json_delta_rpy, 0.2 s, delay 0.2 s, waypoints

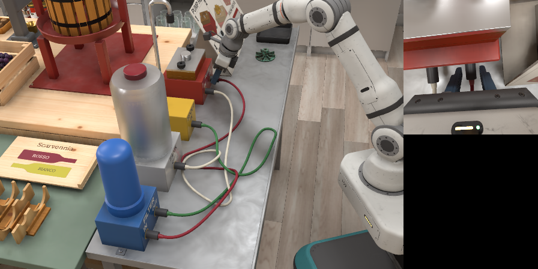R 455 -553 884, 34 -18 -92, -47 -89 0, 35. Base. Camera 773 873 1846, -13 -75 -65, -97 22 -6

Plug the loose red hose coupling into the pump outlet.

{"arm": {"position": {"x": -17.3, "y": 14.2, "z": 50.0}, "rotation": {"roll": -0.3, "pitch": -0.8, "yaw": -0.2}}, "base": {"forward": -0.9, "left": 0.0, "turn_left": 0.0}}
